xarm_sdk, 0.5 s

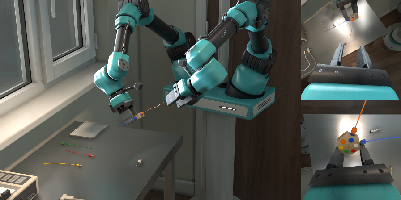R 710 -8 893, -1 60 -80, 92 32 24, 44. L 723 195 1009, 1 -77 -64, -87 31 -39, 38. Camera 2128 1088 1611, -77 -55 -34, -57 82 -2
right.set_servo_cartesian([710.1, -7.8, 893.0, 163.5, -33.6, 118.7])
right.set_gripper_position(402)
left.set_servo_cartesian([722.6, 195.0, 1009.0, -149.1, -41.4, -131.1])
left.set_gripper_position(347)

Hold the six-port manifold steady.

right.set_servo_cartesian([711.3, -8.8, 897.4, 158.1, -33.9, 126.9])
right.set_gripper_position(312)
left.set_servo_cartesian([719.4, 104.7, 944.8, -149.1, -41.4, -131.1])
